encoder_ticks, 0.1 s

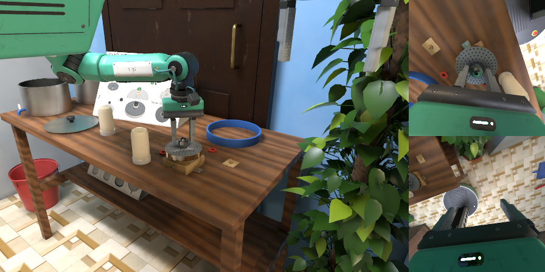R joints -21 128 9 142 -79 53 -121, 356 -322 1118, 1 -1 -100, 0 -100 1, 110. L joints 35 28 -67 107 -137 96 125, 440 82 838, -1 0 -100, -84 54 1, 39. Torso joints 761. Camera -37 -487 1167, 65 65 -39, 71 -70 1
1806,3504,2154,3664,1148,2655,671,110,2442,2361,1286,3270,488,3135,3466,39,761

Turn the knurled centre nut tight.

1806,3505,2155,3664,1148,2655,672,110,2440,2361,1287,3271,486,3135,3473,0,761
